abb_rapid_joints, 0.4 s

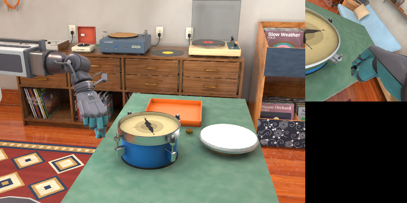R joints 36 91 35 -23 -62 42, 516 -399 136, -1 1 -100, 31 -95 -1, 8, tips 15 37 121, 23 61 123, 6 59 123, -8 29 64, -17 31 57. Torso joints 609. Base. Camera 443 -1351 592, 24 91 -35, 97 -25 0
MoveAbsJ [35.7,90.6,34.9,-23.3,-62.2,41.8], vmax, fine, tool0;
g_MoveTo 7.9;
Set_thumb [15.2,37.2,121.4];
Set_index [23.1,61.0,122.6];
Set_middle [5.7,59.2,123.0];
Set_ring [-7.7,28.7,64.3];
Set_little [-16.9,31.1,56.7];
Set_torso [608.8];
Set_base [0.0,0.0,0.0];

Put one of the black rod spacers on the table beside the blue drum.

MoveAbsJ [36.0,81.1,36.8,-25.8,-53.2,46.3], vmax, fine, tool0;
g_MoveTo 0.0;
Set_thumb [15.2,45.7,118.4];
Set_index [22.8,57.3,121.5];
Set_middle [5.7,52.7,120.0];
Set_ring [-8.1,28.5,63.0];
Set_little [-16.1,30.7,58.3];
Set_base [-0.1,0.1,0.0];
